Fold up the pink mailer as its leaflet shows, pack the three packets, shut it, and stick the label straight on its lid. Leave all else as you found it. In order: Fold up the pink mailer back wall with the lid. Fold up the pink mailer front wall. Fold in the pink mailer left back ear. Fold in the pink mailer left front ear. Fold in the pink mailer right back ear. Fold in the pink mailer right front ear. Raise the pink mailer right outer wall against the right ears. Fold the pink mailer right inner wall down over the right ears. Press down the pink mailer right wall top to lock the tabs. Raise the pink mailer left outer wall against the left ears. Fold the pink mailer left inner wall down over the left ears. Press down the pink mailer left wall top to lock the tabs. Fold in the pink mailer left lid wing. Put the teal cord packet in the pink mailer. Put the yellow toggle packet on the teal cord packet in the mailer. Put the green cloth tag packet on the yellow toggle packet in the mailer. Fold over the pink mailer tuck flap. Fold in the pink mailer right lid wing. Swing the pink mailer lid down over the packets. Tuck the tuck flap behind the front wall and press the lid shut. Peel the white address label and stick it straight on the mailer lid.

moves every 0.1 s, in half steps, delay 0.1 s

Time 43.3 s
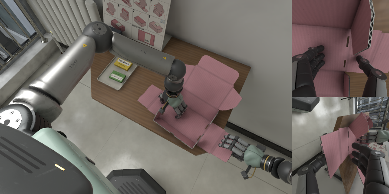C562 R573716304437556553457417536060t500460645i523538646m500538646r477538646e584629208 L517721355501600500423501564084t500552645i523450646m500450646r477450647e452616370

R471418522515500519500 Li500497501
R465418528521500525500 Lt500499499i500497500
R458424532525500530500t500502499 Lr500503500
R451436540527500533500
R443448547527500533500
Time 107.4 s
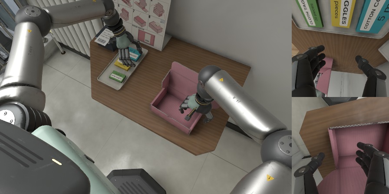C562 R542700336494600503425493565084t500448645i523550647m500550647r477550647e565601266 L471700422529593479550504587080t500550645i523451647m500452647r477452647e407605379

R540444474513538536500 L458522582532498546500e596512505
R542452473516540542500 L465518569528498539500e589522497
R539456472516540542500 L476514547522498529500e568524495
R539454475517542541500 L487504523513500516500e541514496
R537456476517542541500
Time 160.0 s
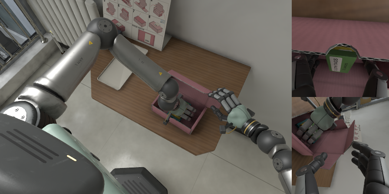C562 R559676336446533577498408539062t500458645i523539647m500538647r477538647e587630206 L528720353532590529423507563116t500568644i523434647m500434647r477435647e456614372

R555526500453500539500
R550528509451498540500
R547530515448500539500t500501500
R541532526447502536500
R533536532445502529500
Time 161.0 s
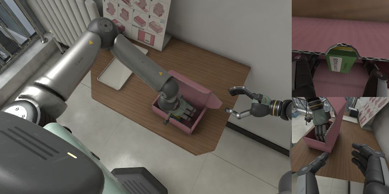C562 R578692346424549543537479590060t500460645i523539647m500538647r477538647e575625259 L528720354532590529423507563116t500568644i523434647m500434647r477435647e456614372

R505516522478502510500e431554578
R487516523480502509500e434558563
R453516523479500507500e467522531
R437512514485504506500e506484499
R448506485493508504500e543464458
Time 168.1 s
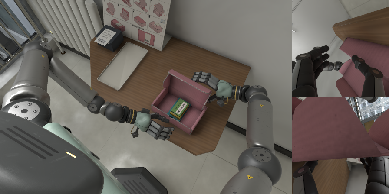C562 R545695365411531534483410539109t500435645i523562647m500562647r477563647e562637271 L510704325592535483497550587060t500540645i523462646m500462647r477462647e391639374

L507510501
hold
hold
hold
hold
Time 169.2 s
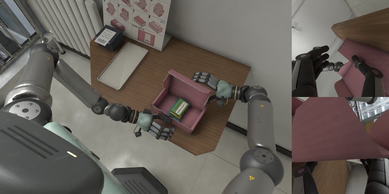C562 R545695364411531534483410539109t500435645i523562647m500562647r477563647e563637270 L512707326593531480502551586060t500540645i523462646m500462647r477462647e394641374

R493498488515498494500 L501498502501504502500
R489498479528496489500 L501498506501506502500
R489496479528494489500
R489496483524492489500 L502498499500502500500
R485500485526492488500i500501500
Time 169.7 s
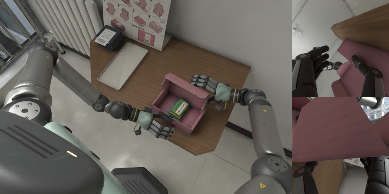C562 R543695361412531536476406523109t500435645i523563647m500562647r477563647e570634263 L512707327592531478503550586060t500539645i523462646m500462647r477462647e394639374

R483502486528490489500
R485504485530488488500 L499498498
R484506484532488487500i500498500
R483508482534488486500i500496500
R486508483534490486500 Lt500502499
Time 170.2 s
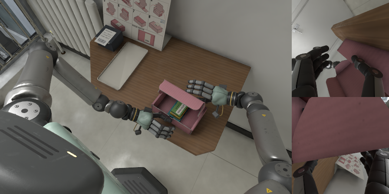C562 R539697358412531536466406497110t500435645i523566646m500562647r477563647e572634260 L512707327592531477504551586059t500539645i523462646m500462647r477462647e394639375

R488510482534488486500i500496500
R489512483534488486500i500496501
R490512485530490488500 Lt500502500
R492510489526492488500
R495504491516494491500
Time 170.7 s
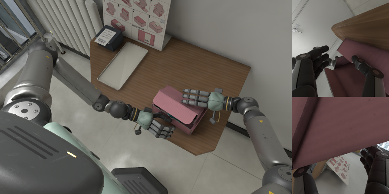C562 R536700355412531536457416466110t500435645i523564646m500562647r477563647e573634258 L512707327592531477504551586060t500539644i523462646m500462647r477462647e394639375

Ri500496501
hold
Lt500502501
L498496496498500501500
R497500495 L490478490490498510500
R494500494503498501500 L482456483477496521500
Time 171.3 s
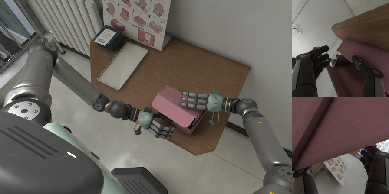C562 R536700354412531536455420460110t500435645i523563647m500562647r477563647e574633258 L512707327592531477504551586060t500540645i523462646m500462647r477462647e393639375

R494498494 L476434477466496530500t500499500
R497498495500498500500 L474422478458496536500
L485420490457498539500
L497422506456498540500e498428508
Ri500499501 L509426520457498539500e517434511
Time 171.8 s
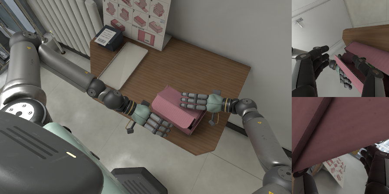C562 R535700353412531535456420459110t500435645i523562647m500562647r477563647e573633258 L506691322582547468484573566061t500541645i523462646m500462647r477462647e385624375

L518432529461498537500
L527456538474498523500
L531482540
L521508525
Ri500499500 L509522509504502498500
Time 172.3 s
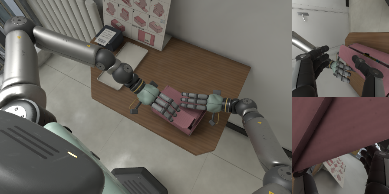C562 R535701353412531535456420459110t500435645i523563647m500562647r477563647e573633258 L511678331571555455463582543061t500540645i523462646m500462647r477462647e389613377

L502528499507500496500
R498498496502500499500 L498528496508500493500
R498498496504500498500 L499530498510500493500
R498498496504498498500i500500499 L504530503511500492500
R498500496505498497500i500501499 L506530503511500492500
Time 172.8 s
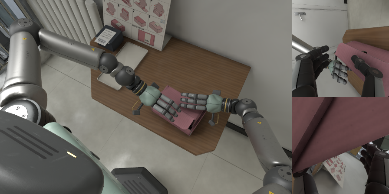C562 R535701353412531535455421459110t500435645i523562647m500562647r477563647e574633258 L512685332572555458467581548059t500538645i523462646m500462647r477462647e391616378

R498500496508498498500t500501500 L508528507510500493500e514508504
R497500495506498499500i500501500 L510520510508498493500t500503500
R497500495504498500500 L514514513506498494500
L516508512504500495500t500504500
R498500496t500503501 L519506510t500505500
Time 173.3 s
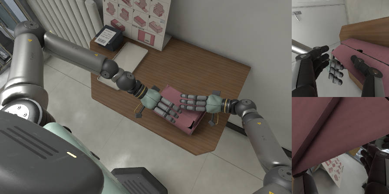C562 R535701353412531535455424453111t500434644i523563646m500562647r477563647e574633258 L515692335576553463471579555057t500537645i523462646m500462647r477462647e393619378

L515502508t500506501
hold
Lt500506501
Rt500504501
R497498495500500500500 L502500499t500501500i500502500m500502500r500502500
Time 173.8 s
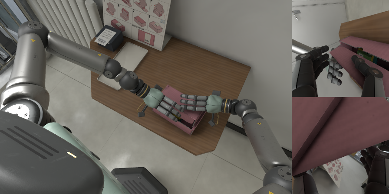C562 R535701353412531535455424453111t500434645i523563646m500562647r477563647e573633258 L517692336576553463472579555060t500539645i523462646m500462647r477462647e395620379

R497500495504498498500 L500504500t500495500i500505500m500505500r500505500
R496502493508496498500 L499508498t500491500i500509500m500509500r500509500
R495504491510496497500 L501510497t500489500i500511500m500511500r500511500
R496506488512496496500t500504501 L501508497t500488500i500512500m500512500r500512500
R496506488513494495500t500504501 L501504497t500496500i500502500m500502500r500502500
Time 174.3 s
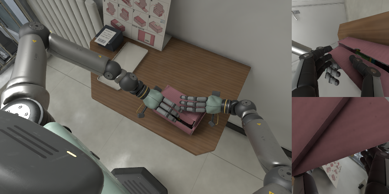C562 R534701352412531536454428448110t500435645i523564646m500562647r477563647e574633258 L516695336576553463472579555042t500531645i523471647m500471647r477471647e395621379

R495508487515494494500 L503500496t500485496i500507498m500508498r500507498
R497506486520492491500 L500498496t500474490i500514496m500514496r500514496
R500504484524490489500i500499501 L496496493t500467484i500519494m500519494r500519494
R501504481528488489500i500499501 L491494487t500475488i500515496m500515495r500515496
R505504484535488488500i500498501 L481492478t500516507i500493503m500493503r500493503
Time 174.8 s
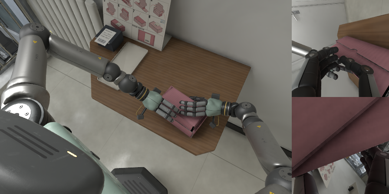C562 R534703350412531535453442433107t500437645i523565646m500562647r477563647e574633257 L515696335577553463472579555000t500503635i523489642m500489643r477489642e395622379

R502506487540486485500t500499500 L470482473500500500500i500488505
R497506495541486483500t500497499i500497500 L458472477497494499500t500521509
R493504499537488484500 L436474516491480496500
R494502501530490488500 L416480559485468492500
R496506500522492490500 L403484582481462490500
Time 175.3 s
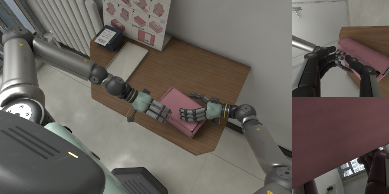C562 R534704349412531535457474414109t500436645i523564646m500562647r477563647e574633257 L503691335581550469468582548024t500521644i523479646m500480646r477479646e382621374

R497506499517494493500i500496501 L407486584481462490500
R499506498513496495500 L409488583481462490500
R501504497510498497500 L408488586481460490500e413480415
R501504497i500495501 L409486583483460489500e428486418
R501506497504500498500i500494501 L408486586483458489500e439486421
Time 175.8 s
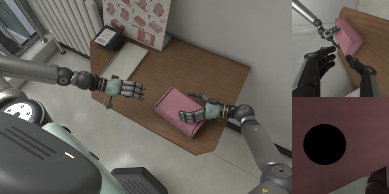C562 R534705349411531535460486410109t500436645i523565646m500562647r477563647e573635259 L475686362593537496464592517025t500522645i523479646m500480646r477479646e347616348

R501504497500502500500e493506508 L411488584484460491500e453488430
R503500496492504502500e497500504 L415490587484460491500e462492439
R507492496474510507500i500494501 L419494589488460491500e473498451
R510480497461514508500i500494501 L427498587495460491500e481500469
R511462503467510486500i500501500 L437502589501458493500e490506485
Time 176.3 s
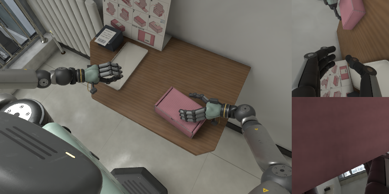C562 R535704349412532535456471415109t500436645i523560647m500562647r477563647e573634259 L454685384592530524470595494025t500522645i523479646m500480646r477479646e338614334

R511448508478504460500i500503500e511360512 L443506588503460494500
R511440512482500446500i500504500e497346515 L443508592503460494500e511504521
R509444509483498443500e478362519 L445510591503458494500e525490546
R506450511485496442500e462380527 L447510592504458495500e532492563
R504458512485496442500e450400534 L448510594506458494500e537496564
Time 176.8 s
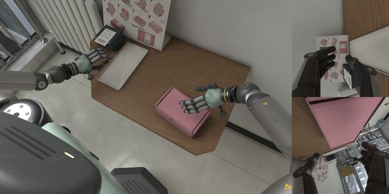C562 R538691352437573527441478422109t500435645i523563647m500562647r477563647e571595263 L436687413576523560481597486025t500522645i523479646m500480646r477479646e341614339

R498464513486498444500e441418539 L447508592506458494500e540502562
R493466513487498443500e435434544 L450510588504458495500e543508559
R491470512486498444500e427450551 L459508572504464495500e536514546
R491468514485498442500e418464558 L470504555504472495500e528514535
R490472515486498444500e411478562 L484502529e518508520
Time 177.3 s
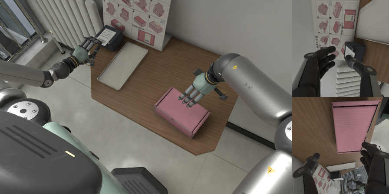C562 R538683355478596516437498422109t500435645i523563647m500562647r477563647e558580271 L424689434555518581490598485025t500522645i523479646m500480646r477479646e348615350

R489474513487498450500e410488560 L497500506500494500500
R491484505492498468500e438496540
R497494499
hold
hold
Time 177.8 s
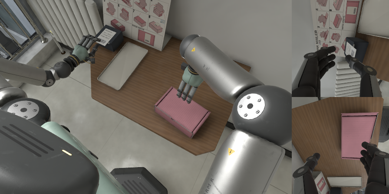C562 R537679358507599509440511421109t500435645i523563647m500562647r477563647e542576281 L423690436551517584491598485025t500522645i523479646m500480646r477479646e350615352

hold
hold
R496500497 L496498497
R496500497
hold
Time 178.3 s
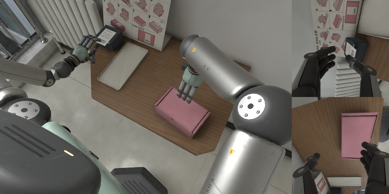C562 R537679358507599508440511421109t500435645i523563647m500562647r477563647e542576282 L422690436551517584491598485025t500522645i523479646m500480646r477479646e350615352

hold
hold
Rt500504501i500498500m500498500r500497500 L494518510505500497500
Rt500508501i500494500m500494500r500494500 L486542524509500495500
Rt500511500i500491500m500491500r500491500 L483560532512500493500
Rt500510500i500489500m500489500r500490500 L483564536514498492500e567582543
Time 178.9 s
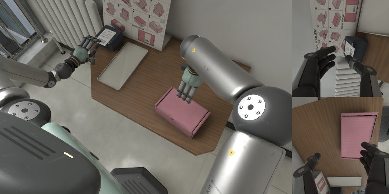C562 R537679358507599509440511421105t500438645i523561647m500560647r477560647e542576282 L421694439552514584493599488025t500522645i523479646m500480646r477479646e355620356

Ri500489500m500489500r500489500 L493556538512498493500
Rt500505500i500489500m500489500r500489500 L501538536509498495500
Rt500505500i500489500m500489500r500489500 L512516535
Rt500507500i500489500m500489500r500489500 L515506528
Rt500508500i500488500m500489500r500488500 L511498517
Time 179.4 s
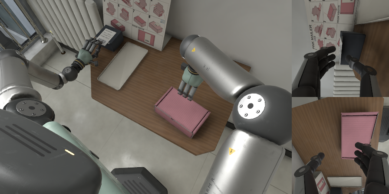C562 R537679358507599509440511421076t500449645i523543647m500542647r477543647e542576281 L421707451552503585498600497025t500522645i523479646m500480646r477479646e370637364

Rt500509500i500488500m500488500r500488500
Rt500509500i500488500m500488500r500488500
Rt500509500i500488500m500488500r500488500
Rt500510500i500494500m500494500r500494500
Rt500511500i500494500m500494500r500494500
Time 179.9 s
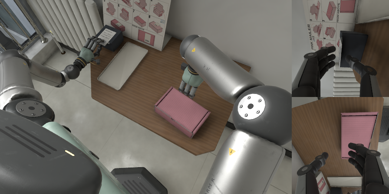C562 R537679358507599509440511421050t500459645i523527647m500527647r477527647e542576282 L422707452552503585498600497025t500522645i523479646m500480646r477479646e370637364

R503498496t500512500 L501496497
Rt500513500 L503496496
R503498496t500503499i500497499m500497499r500497499
Rt500502500i500499500m500499500r500499500
Rt500503500
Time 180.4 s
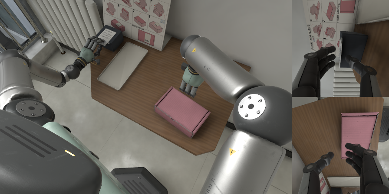C562 R537679358507599509440511421030t500473645i523521647m500521647r477521647e542576281 L422707452552504585498600497025t500522645i523479646m500480646r477479646e370637364

Rt500504499i500499500m500499500r500499500
Rt500502500i500500499m500501500r500501500 Lt500495501i500503501m500506499r500503501
Rt500502500m500500499r500500499
Ri500501500m500501500r500501500 Lt500495501m500506499
Lt500493500i500504500m500506499r500504500
Lt500493499i500505500m500506499r500504500
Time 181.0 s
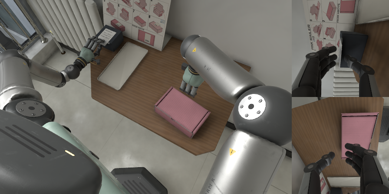C562 R537679358507599509440511421027t500476645i523521646m500521646r477521646e542576281 L422707452552504585498600497016t500519645i523482647m500485646r477482647e370637364

Lt500492498i500505499m500506498r500504499
Lt500492498m500505498r500503499
Lt500493498m500505498
Lm500505499r500501500
Lt500496499
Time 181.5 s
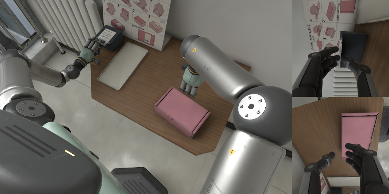C562 R537679358507599509440511421027t500477645i523521646m500521647r477521647e542576281 L422707452552504585498600497000t500509644i523487647m500492644r477486646e370637364

Lt500495499
Lt500493498m500505498
Lt500493498m500506497
L498492492t500493498
L490484481
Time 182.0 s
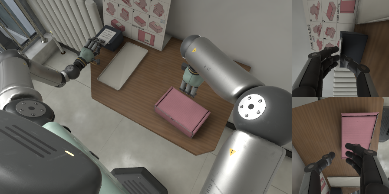C562 R537679358507599509440511421027t500477645i523521646m500521647r477521647e542576281 L422707452552504585498600497000t500507644i523487647m500492644r477487646e369637364

L483476468t500493497
L477468458t500493495
L475456454
L473446453
L474444455
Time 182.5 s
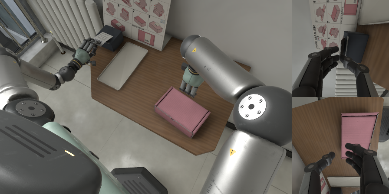C562 R537679358507599509440511421027t500477645i523521646m500521647r477521647e542576281 L417700444552504586498600497000t500506644i523487647m500492644r477487646e363630361

L478448460
L484462470
hold
L500494496
L502498499
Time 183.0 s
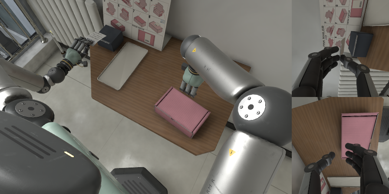C562 R537679358507599509440511421027t500477645i523521646m500521647r477521647e542576281 L412690436552504586498600497000t500506643i523487647m500493643r477487646e354620355

hold
hold
hold
L498498496
hold
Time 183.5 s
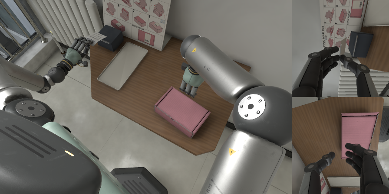C562 R537679358507599509440511421027t500477645i523521646m500521647r477521647e542576281 L412690436552504585498600497000t500506643i523487647m500493643r477487646e354620356

hold
hold
L518494479
L540492456500502500500
L562490430
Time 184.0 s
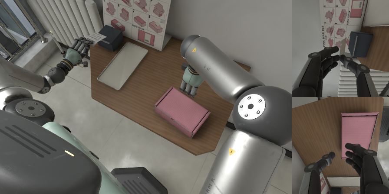C562 R537679358507599508440511421027t500477645i523521646m500521647r477521647e542576281 L415690433552504585498600497000t500506643i523487647m500493643r477487646e354620355

L580488413498504501500
L589486404498504501500
L586488406498506501500
L566492428
L548492447
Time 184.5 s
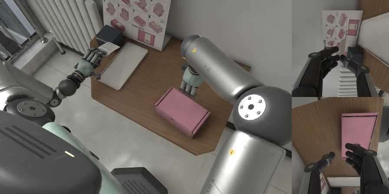C562 R537679358507599509440511421027t500477645i523521646m500521647r477521647e542576281 L434687413554506584497600495000t500506643i523487647m500493643r477487646e356623357

L538494457500502500500
L539494458e508526502
L539494458500504500500e503532494
L541494453e498538488
L546492450e499548485
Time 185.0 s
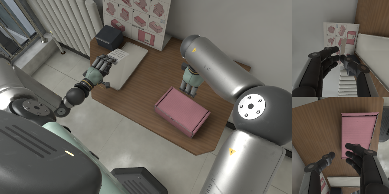C562 R537679358507599508440511421027t500477645i523521646m500521647r477521647e542576282 L447686400556506582496600495000t500506643i523487647m500493643r477487646e359632358

L545492448501502502500e502552483
L553492442501504502500e507560480
L571490425500504500500e515586469
L584490411500504500500e523614449
L588492411500506500500e525624428
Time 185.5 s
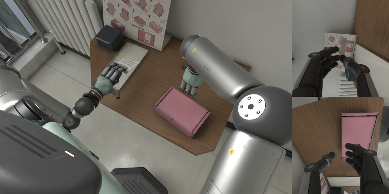C562 R537679358507599508440511421027t500477645i523521646m500521647r477521647e542576282 L462685383558507581495600494000t500506643i523487647m500493643r477487646e362654349

L590496415498506501500e530628404
L589500420498506501500e540620390
L587504426e552606386
L586508428500506500500e565588401
L589508429498506501500e579574423
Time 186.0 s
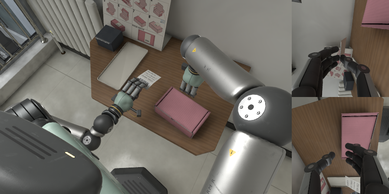C562 R537679358507599509440511421027t500477645i523521646m500521647r477521647e542577282 L486685362561509579494600493000t500506643i523487647m500493643r477487646e374685320

L590506431498506501500e584560428
L589506429498506501500e580550413
L588508427498506501500
R502502495500502500500 L587510430498506501500
R507516492500504500500 L586512433498506501500
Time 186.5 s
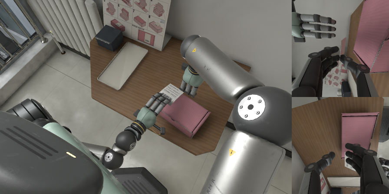C562 R537679358507599508440511421027t500477645i523521646m500521647r477521647e542577282 L508688346564511576493599492000t500506643i523487647m500493643r477487646e392696303

R511530487500506500500 L573520447
R513536486500506500500e523530501 L551532468
R512538484500506500500e528538501 L528534485500502500500
R513534486500506500500e521530500 L509520495
R508528489500506500500
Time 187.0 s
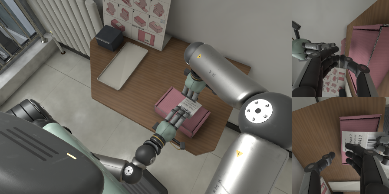C562 R540687355507599508436511424027t500477645i523521646m500521647r477521647e546582282 L525694334566512574492599491000t500506643i523487647m500493643r477487646e407699293

R503514494
hold
hold
hold
hold
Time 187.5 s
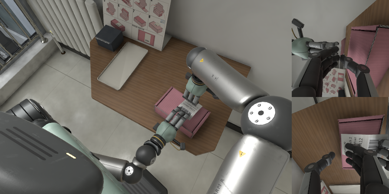C562 R542691354507599508434510426027t500477645i523521646m500521647r477521647e548585282 L525695334566512574492599491000t500506643i523487647m500493643r477487646e407699294

hold
R497496499 L500498500
hold
hold
hold
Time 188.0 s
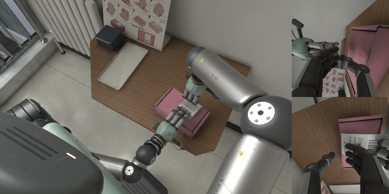C562 R541691354507599508434510426027t500477645i523521646m500521647r477521647e548585282 L525695334566512574492599491000t500506643i523487647m500493643r477487646e407699294

R499506498 L497506504
R501514497 L497512506500498500500
R502516499 L497514506
R500514500 L498512501
R499508498 L499508498
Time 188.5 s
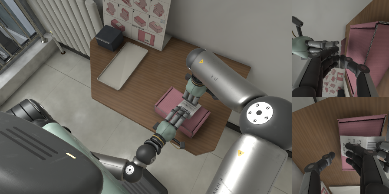C562 R542693354507599508434510426027t500477645i523521646m500521647r477521647e548586282 L525697336565512575492599491000t500506643i523487647m500493643r477487646e407699294

R499502498
hold
hold
R503512501
R504528503
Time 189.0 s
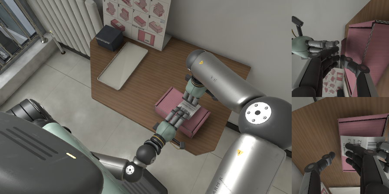C562 R542695354507599508434510426027t500477645i523521646m500521647r477521647e548587283 L525699336565512575492599491000t500506643i523487647m500493643r477487646e406699294

R501536502e507540508 L499498498
R500532500e508542507
R501528497e503528505
R499522498
R499512498
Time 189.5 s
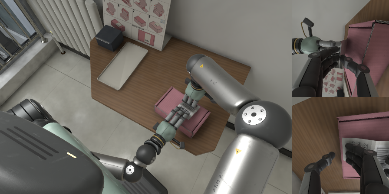C562 R542704355507599508434510426026t500477645i523521646m500521647r477521647e549595285 L525699336565512575492599491000t500507643i523487647m500492644r477487646e406700294

hold
R499506498
hold
Lt500499500m500504499
Ri500500501 Lm500501500
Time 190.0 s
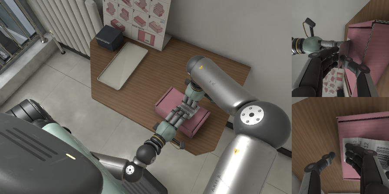C562 R542704355507599507434510426026t500477645i523521646m500521646r477521646e549596285 L525699336565512575492599491000t500507643i523487647m500492644r477487646e406700295

Lt500501500m500499500
L499500498i500499500r500499500
L499500498t500501499i500498500r500498500
Lm500499500
Lt500503500i500496500m500497500r500496500
